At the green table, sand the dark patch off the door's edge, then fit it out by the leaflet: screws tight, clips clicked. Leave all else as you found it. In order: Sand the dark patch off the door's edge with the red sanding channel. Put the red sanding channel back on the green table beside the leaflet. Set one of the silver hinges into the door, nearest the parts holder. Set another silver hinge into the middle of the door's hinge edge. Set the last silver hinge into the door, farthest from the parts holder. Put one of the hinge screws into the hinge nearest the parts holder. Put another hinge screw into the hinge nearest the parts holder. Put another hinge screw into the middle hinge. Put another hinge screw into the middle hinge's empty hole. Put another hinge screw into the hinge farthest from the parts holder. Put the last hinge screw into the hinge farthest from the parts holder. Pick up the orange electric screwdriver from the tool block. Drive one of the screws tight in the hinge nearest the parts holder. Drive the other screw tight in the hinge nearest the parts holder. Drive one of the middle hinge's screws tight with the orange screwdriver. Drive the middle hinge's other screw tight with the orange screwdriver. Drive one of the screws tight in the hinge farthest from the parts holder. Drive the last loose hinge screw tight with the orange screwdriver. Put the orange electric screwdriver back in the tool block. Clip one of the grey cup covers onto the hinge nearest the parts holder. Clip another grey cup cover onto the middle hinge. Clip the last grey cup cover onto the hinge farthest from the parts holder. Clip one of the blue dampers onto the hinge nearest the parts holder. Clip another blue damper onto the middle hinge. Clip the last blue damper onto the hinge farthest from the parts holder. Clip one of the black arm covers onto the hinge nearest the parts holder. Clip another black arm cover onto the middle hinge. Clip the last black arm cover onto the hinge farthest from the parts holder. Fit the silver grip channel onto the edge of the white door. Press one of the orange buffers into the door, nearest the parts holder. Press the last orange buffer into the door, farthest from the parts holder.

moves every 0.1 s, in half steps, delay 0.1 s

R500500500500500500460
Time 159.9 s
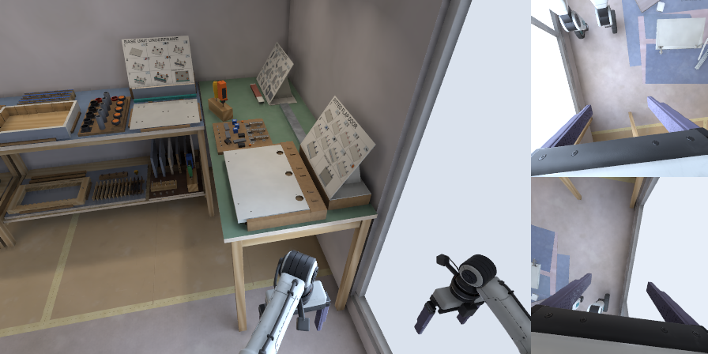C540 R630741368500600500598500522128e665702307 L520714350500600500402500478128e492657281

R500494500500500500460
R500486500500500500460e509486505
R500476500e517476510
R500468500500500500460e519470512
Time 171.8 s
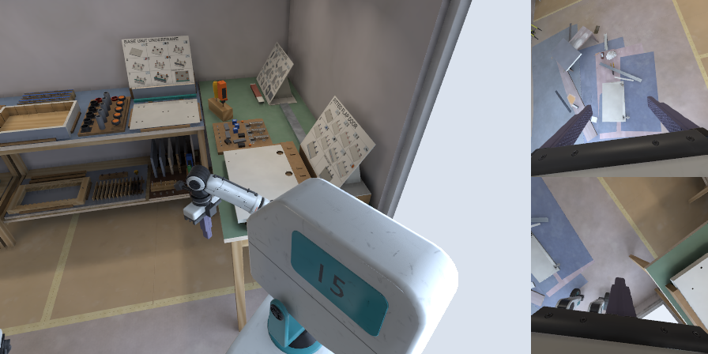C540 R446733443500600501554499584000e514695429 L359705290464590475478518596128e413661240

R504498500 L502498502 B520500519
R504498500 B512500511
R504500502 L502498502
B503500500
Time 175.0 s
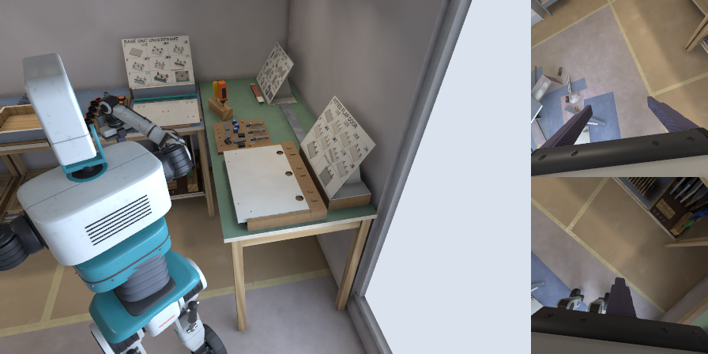C540 R342733563500600501571500570000e405695534 L223705433459590483499518598128e264661372

B558499487
B554499488
B550499489
B546500490
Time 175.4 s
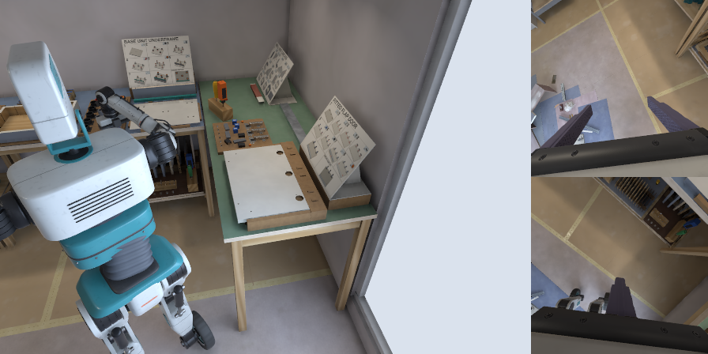C540 R331733582500600500574500568000e393695552 L207705457459590485503518598128e246661395

B542500491
B538500491
B533500492
B527500494
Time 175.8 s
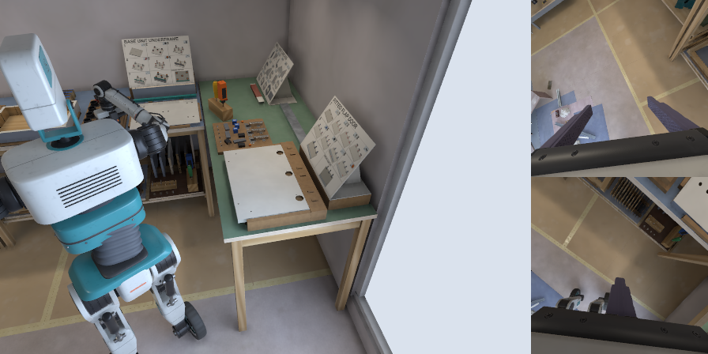C540 R323733597500600500575500566000e385695564 L196705475458590486506518598128e233661411

B522500495
B518500496
B513500497
B507500499
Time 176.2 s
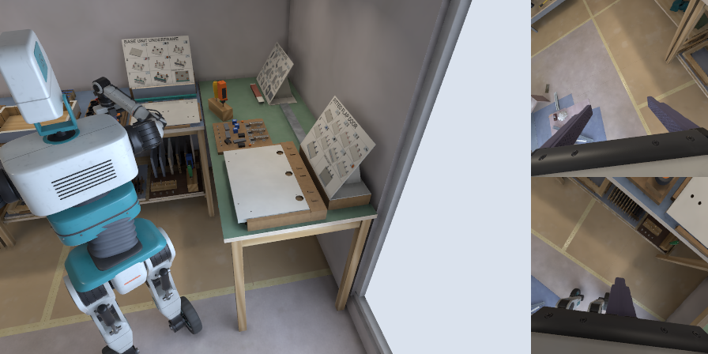C540 R320733603500600500576500565000e381695570 L191705483458590486507518598128e227661419

hold
hold
hold
hold
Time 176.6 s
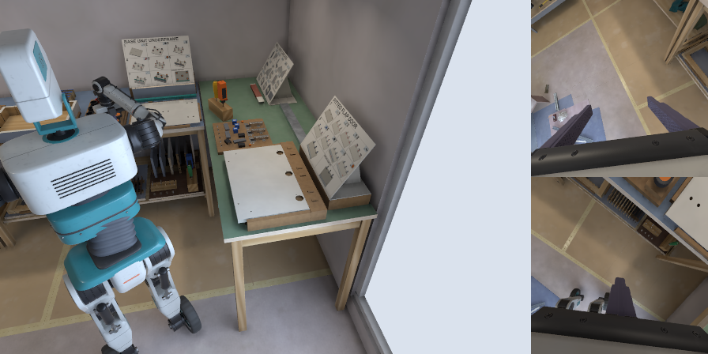C540 R320733603500600501576500565000e380695570 L191705483458590487507518598128e227661419

hold
B501500498
B504500494
B507500488
B510500483
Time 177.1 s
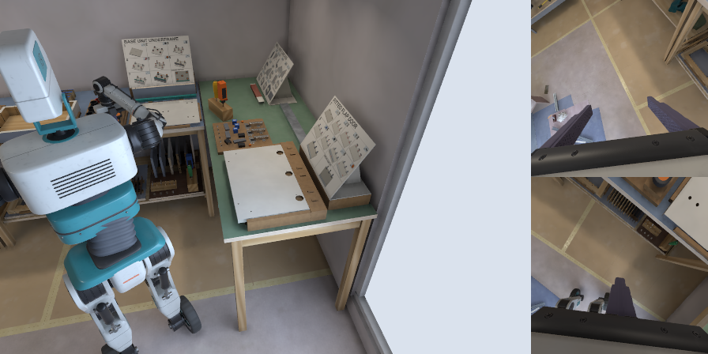C540 R321733605500600501577499564000e382695571 L190704486458590487508518598128e225661423

B513500478
L500500502 B517499473
B520499467
R502502502 B522499462
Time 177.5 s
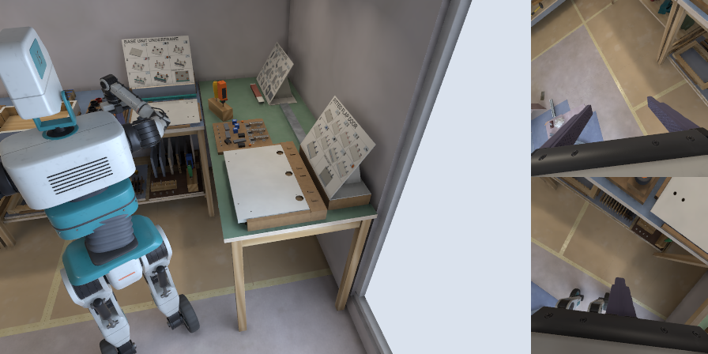C540 R328733612500600501582499558000e387695574 L189705504457590490516518597128e219661440

B524499458
B527499454
L500500502 B530499450
B533499446
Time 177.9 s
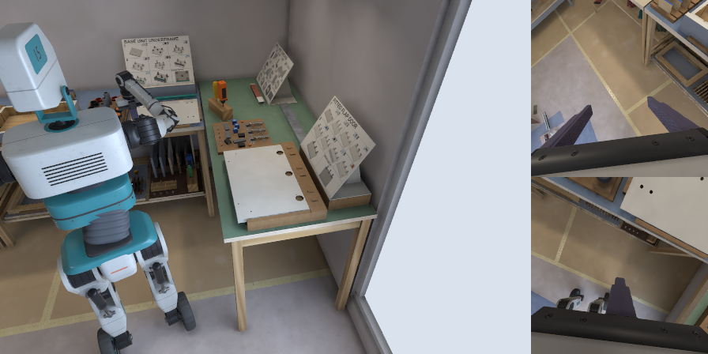C540 R344733624500600501589500546000e397695579 L191705535456590496529518594128e212661470

B535498441
R502500500 B537498437
L502500502 B539498434
B541497431
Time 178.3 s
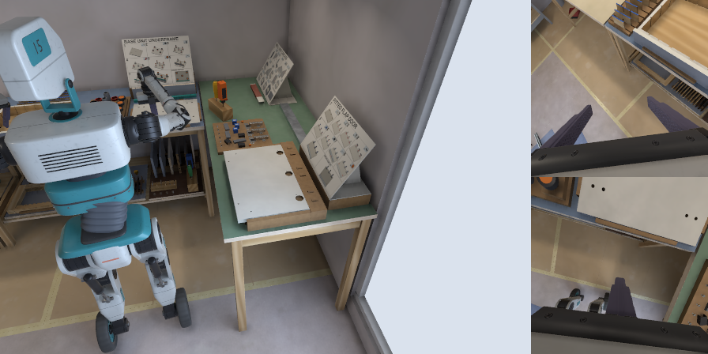C540 R367733637500600501596500529000e412695582 L201705579456590504546518587128e208661512

B542497429
B544497426
B545497423
B546496421
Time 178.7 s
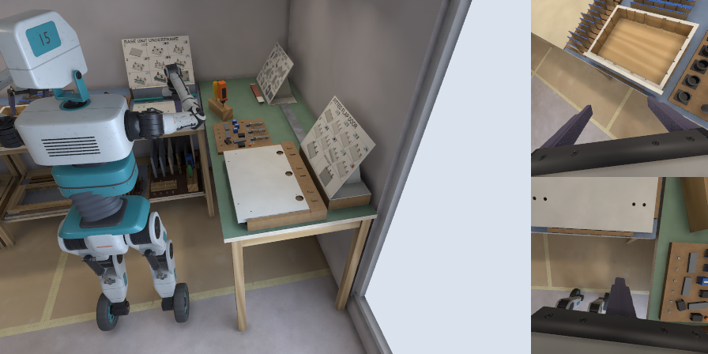C540 R398733646500600501600500506000e429695583 L222705627459590514564518574128e215661561

B548496420
R502500500 L502498500 B549497419
B549497417
B549496416
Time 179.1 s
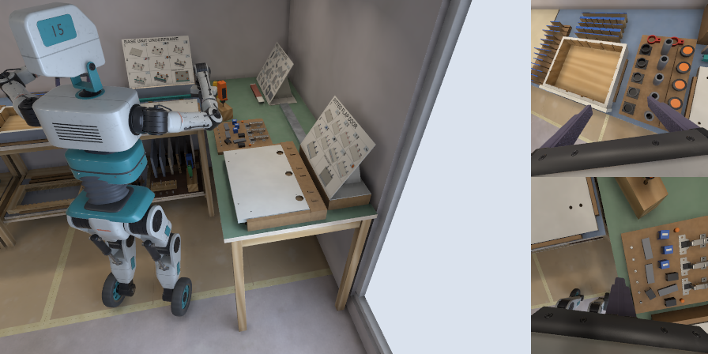C540 R433733648500600500598500481000e448695579 L259705674463590524581518556128e235661612

B549496416
B549496417
B549496417
B549496417
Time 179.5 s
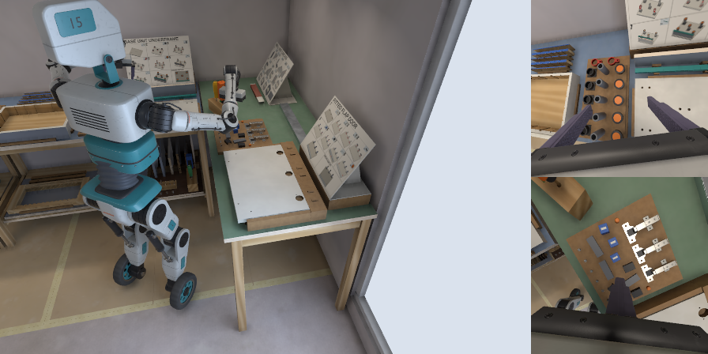C540 R470733641501600500590500456000e466695570 L308705711471590533593518533128e269661657

B549496418
B548497420
B546497421
B545497423
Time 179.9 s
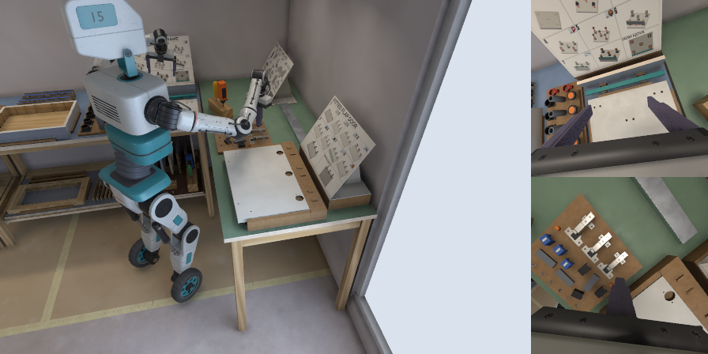C540 R502733625501600500576500435000e480695558 L363705734480590539598518509128e312661691

B544497426
B543497428
B541497431
B539497434
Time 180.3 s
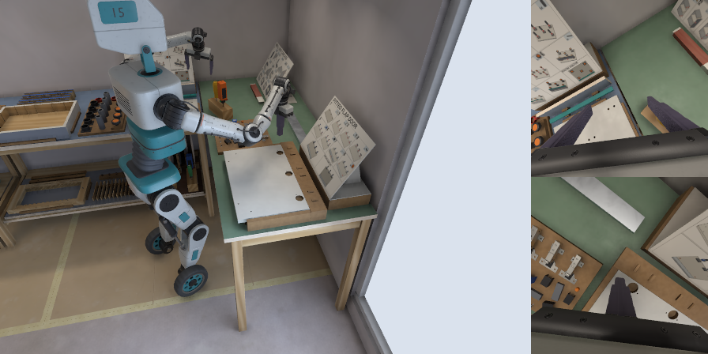C540 R527733604501600500559500419000e490695544 L417705741489590542597518486128e356661712

B537498437
R500500500 B535498441
B533499445
B530499449
